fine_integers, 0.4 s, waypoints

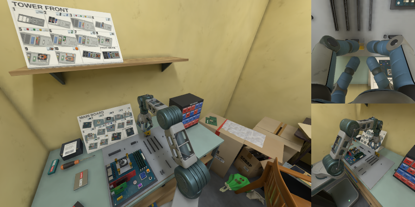R 623 -129 150, 2 0 -100, 70 71 2, 26, tips 0 -23 158, 22 0 157, 0 22 157, -22 0 157. Base. Camera 19 117 739, 76 -44 -48, -50 -87 0
62319,-12912,15023,11867,28879,180,2614,0,-2271,15763,2213,0,15710,0,2243,15740,-2219,0,15724,0,0,0

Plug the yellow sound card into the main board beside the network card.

65587,-16042,13547,11801,28752,229,2612,0,-2277,15761,2225,0,15706,0,2255,15736,-2230,0,15720,0,1,-1
